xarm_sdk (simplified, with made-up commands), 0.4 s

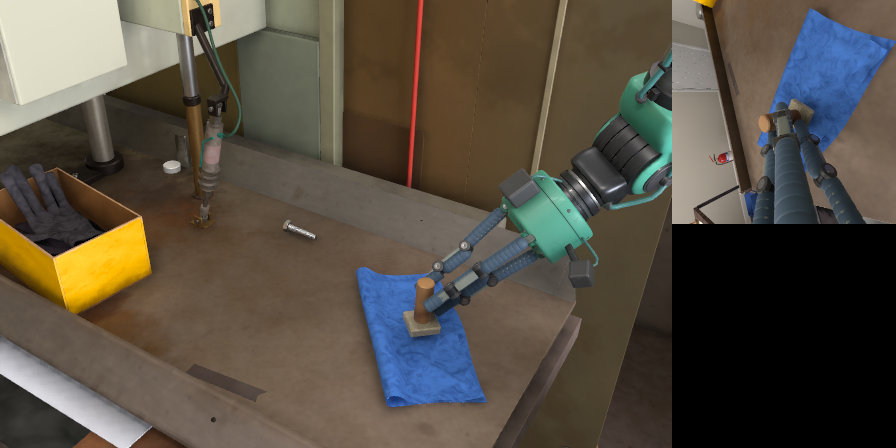R 264 -496 60, 79 -1 -61, -32 -86 -40, 26. Camera 527 153 610, -17 -82 -54, -98 21 0
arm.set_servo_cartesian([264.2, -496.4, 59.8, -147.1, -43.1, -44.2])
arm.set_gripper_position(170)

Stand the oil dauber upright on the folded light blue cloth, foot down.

arm.set_servo_cartesian([264.1, -496.3, 50.0, -147.4, -43.0, -44.2])
arm.set_gripper_position(0)
